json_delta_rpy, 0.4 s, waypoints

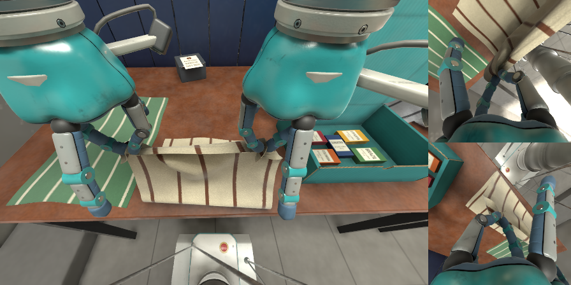R 267 -69 197, 0 -1 -100, -3 100 -1, 0, tips 0 -6 124, 83 0 119, 0 7 124, -75 0 122. L 263 116 196, -1 1 -100, 3 -100 -1, 0, tips 0 5 123, 76 0 122, 0 -7 123, -75 0 122. Base. Head 0 52. Camera 151 0 350, 61 0 -79, 0 -100 0

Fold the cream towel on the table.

{"right": {"position": {"x": 43.7, "y": -1.9, "z": -25.3}, "rotation": {"roll": 0.3, "pitch": -0.3, "yaw": 0.5}, "grip": 0.01, "thumb": {"thumb_x": 0.0, "thumb_y": 18.7, "thumb_z": -11.9}, "index": {"index_x": 1.4, "index_y": 0.0, "index_z": -0.9}, "middle": {"middle_x": 0.0, "middle_y": -24.4, "middle_z": -17.3}, "ring": {"ring_x": -0.3, "ring_y": 0.0, "ring_z": -0.2}}, "left": {"position": {"x": 46.9, "y": -1.2, "z": -24.3}, "rotation": {"roll": -0.1, "pitch": -0.3, "yaw": 0.8}, "thumb": {"thumb_x": 0.0, "thumb_y": -16.2, "thumb_z": -10.5}, "index": {"index_x": 1.0, "index_y": 0.0, "index_z": -0.3}, "middle": {"middle_x": 0.0, "middle_y": 23.1, "middle_z": -16.3}, "ring": {"ring_x": -0.6, "ring_y": 0.0, "ring_z": -0.2}}, "base": {"forward": -0.2, "left": 0.0, "turn_left": -0.1}}
